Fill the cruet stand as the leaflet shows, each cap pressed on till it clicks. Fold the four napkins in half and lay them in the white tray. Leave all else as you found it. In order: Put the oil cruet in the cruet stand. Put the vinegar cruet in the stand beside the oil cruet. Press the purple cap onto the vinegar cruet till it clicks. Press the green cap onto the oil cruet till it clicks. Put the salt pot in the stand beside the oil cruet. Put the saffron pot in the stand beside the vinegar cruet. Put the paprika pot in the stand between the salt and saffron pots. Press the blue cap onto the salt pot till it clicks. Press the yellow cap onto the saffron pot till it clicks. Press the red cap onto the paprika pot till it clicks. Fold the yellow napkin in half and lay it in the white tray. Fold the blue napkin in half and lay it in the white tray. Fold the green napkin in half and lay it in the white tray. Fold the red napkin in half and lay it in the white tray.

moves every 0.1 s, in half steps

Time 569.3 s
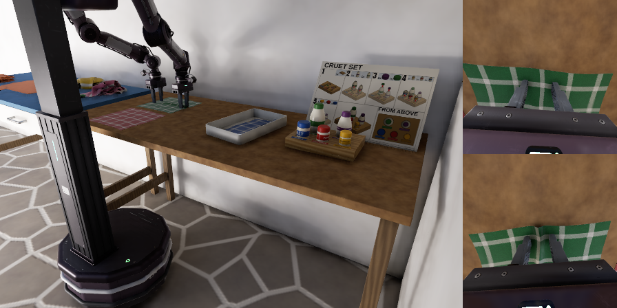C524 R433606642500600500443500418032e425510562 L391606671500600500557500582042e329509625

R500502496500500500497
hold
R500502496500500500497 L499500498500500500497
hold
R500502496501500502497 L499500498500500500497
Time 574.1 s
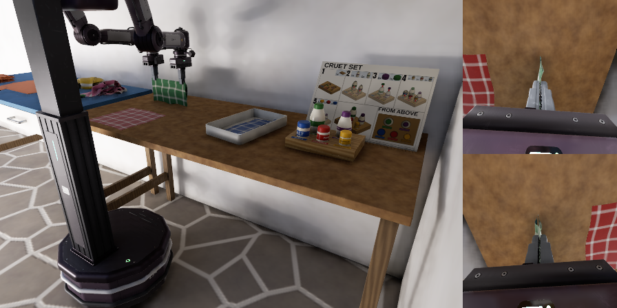C524 R433575641500600500443500418002e419515554 L391575671500600500557500582002e332513616

hold
hold
hold
hold
hold
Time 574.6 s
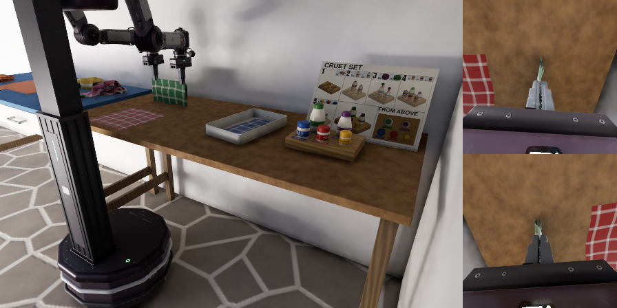C524 R433575641500600500443500418002e419515554 L391575671500600500557500582002e332513616

L499496498e502500499
Le502502489
Le499504484
Le498506485
R502498499500496500500 L497498492500496500500
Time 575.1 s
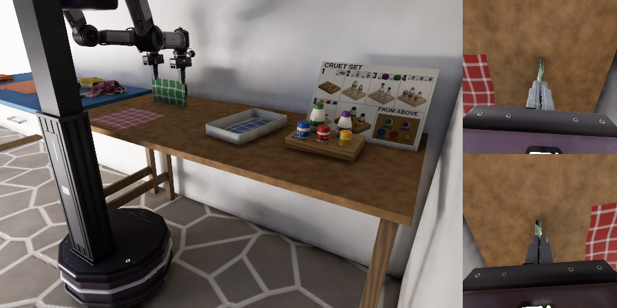C524 R433575641500600500443500418002e419515554 L391575671500600500557500582002e332514612

R506498498500490500500 L494498483500490500500
R512498500500482500500 L493498471500482500500
R514496500502474499500 L492498458500472500500
R516496499502468499500 L492498450500468500500
R516498499500466500500 L494498447501468502500
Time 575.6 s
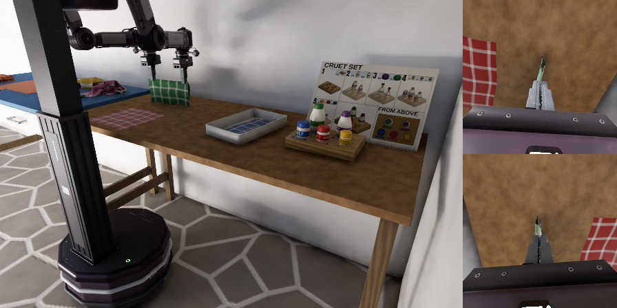C524 R436575642500600501460501408002e421514555 L389575662500600500539500592002e330518602

R515498502500468500500 L494498447501468502500
R515498505500468500500 L497498447500468500500
R510498505500468500500 L500500448499468498500
R508496505500468500500 L500500448500468500500
R507498503500466500500 L502498447500468500500
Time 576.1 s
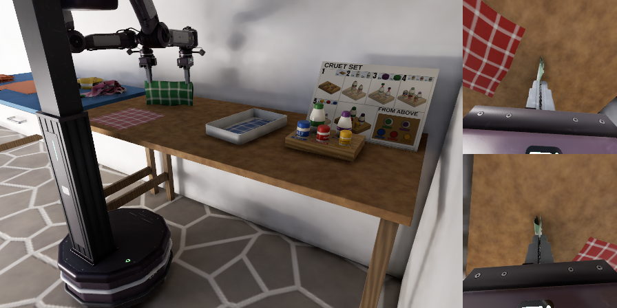C524 R439575643500600500488500401002e424512559 L389574649500600500512500599002e324520591

R505498504500468500500 L503498446500468500500e471502473
R502498503500468500500 L504500447500466500500e470502479
R500496504502468499500 L506500446500468500500e476500485
R499498503502468499500 L509498447500468500500
R499498503500468500500e508492512 L510500449500468500500
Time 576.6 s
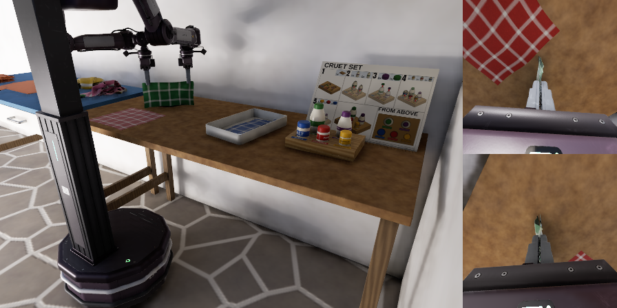C524 R440575645500600500523500403002e428510562 L390574633500600500477500597002e316520585

R498496504500472500500 L511500455500472500500
R495498503500478500500 L508500464498478501500
R497498499500486500500 L505498478500486500500
R499498498500494500500
hold
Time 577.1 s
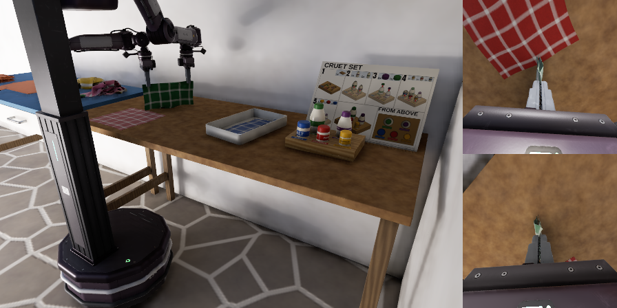C524 R440574646500600500540500408002e429509564 L393574625500600501460499592002e313520584

hold
L498500497
hold
hold
R499496498
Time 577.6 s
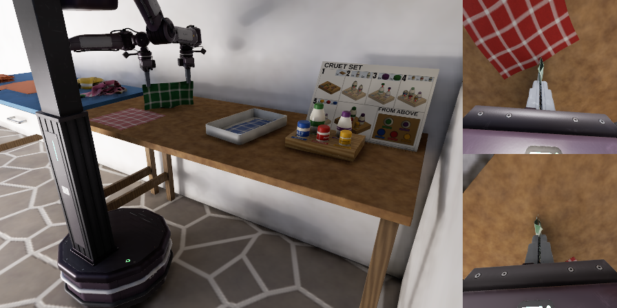C524 R440574646500600500540500408002e429509564 L393574625500600500460500592002e313520584

hold
L499500498
hold
hold
hold
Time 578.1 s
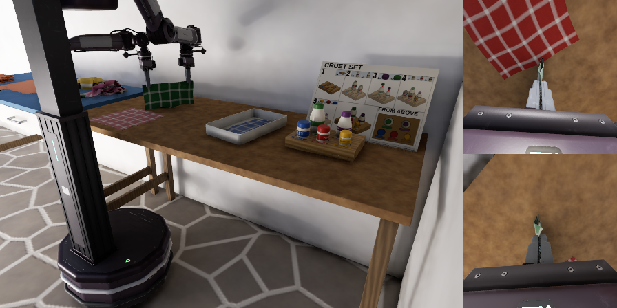C524 R440574646500600500540500408002e429509564 L393575625500600500460500592002e313520584

hold
B499497501
R498498497 B498491504
B496484507
B494478509
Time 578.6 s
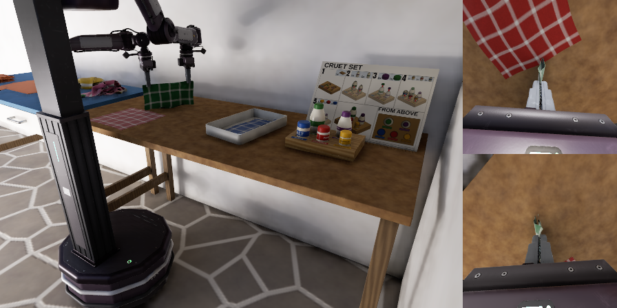C524 R440574645500600500541500409002e431509562 L394575624500600500459500591002e315520581

B493473511
B492467513
B491462515
B490457518
B489453520
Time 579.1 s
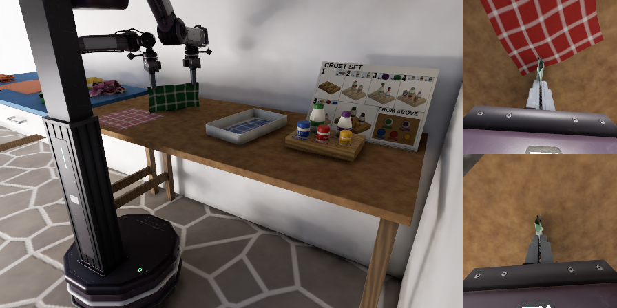C524 R449574635500600500545500411002e444509552 L404575611500600500454500589002e327520565

B487448521
B487445522
B486442524
B486439525
B485437526
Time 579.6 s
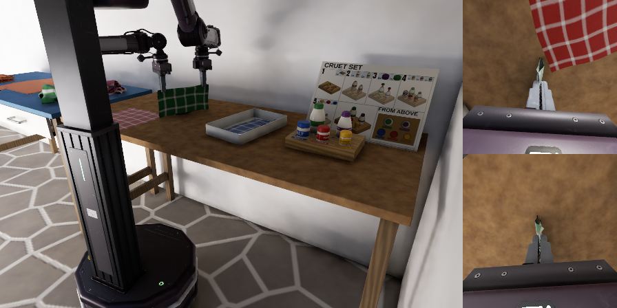C524 R464574620500600500553500415002e466509537 L420575592500600500446500584002e348520539

R502498499 B485436526
B485436526
B485435526
B485435527
B485437526
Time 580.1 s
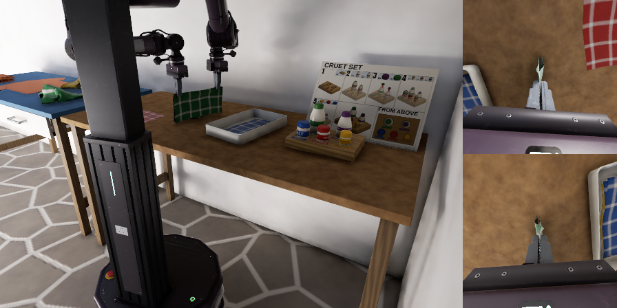C524 R482574605500600500562500421002e492509523 L442574573500600500438500578002e375520513

B486439525
B486441524
B487444523
B488447522
B488451520
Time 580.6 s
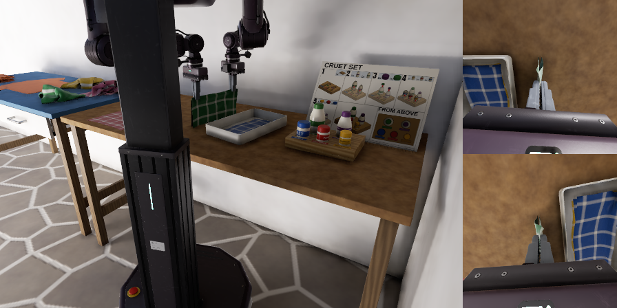C524 R500574593500600500569500427002e518508512 L463574558500600500431499572002e402520492

B489456518
B490461516
B492465515
B493471512
B494477509
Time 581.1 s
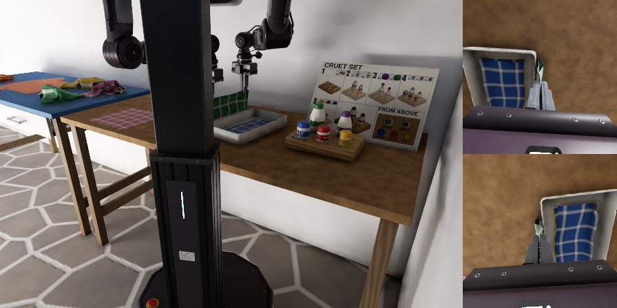C524 R512574586499600500573500432002e534508507 L477574549500600501427499568002e420520479

B496483507
B497489505
hold
hold
hold
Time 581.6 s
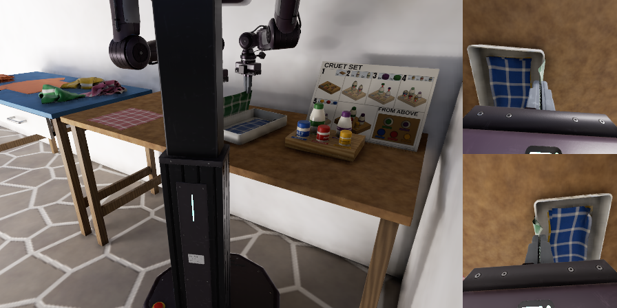C524 R515574585500600500574500433002e539508506 L481574547500600500426499567002e425520476

hold
hold
hold
hold
hold
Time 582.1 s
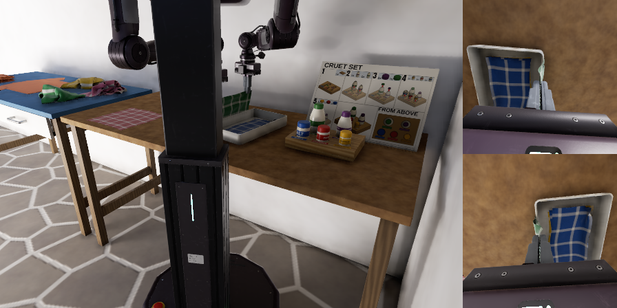C524 R515574585500600500574500433002e538509505 L480574547500600500426499567002e425520476

hold
R507504493 L507504493
R516510486 L516510486
R527516478 L525518478
R533522473500498500500 L535522473
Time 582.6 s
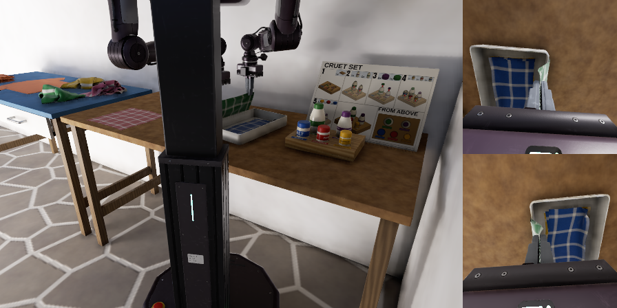C524 R518577582500600500574500433002e541510503 L484577544500600500426499567002e424520477

R537524473 L539522472500498500500
R537524473 L537524473
R533526475 L533524473
R527526476 L529524476
R525524476 L525524476
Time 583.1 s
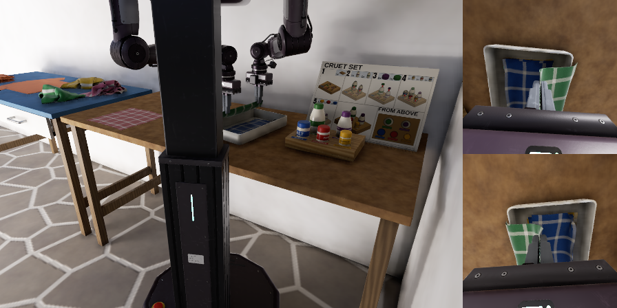C524 R527584576500600500575500434002e547513497 L494584537499600500425499566002e424520481

R525524476 L523524477
R523524477 L523524477
R521522479 L523524479
R521520479 L521520479
R520514481 L519516479
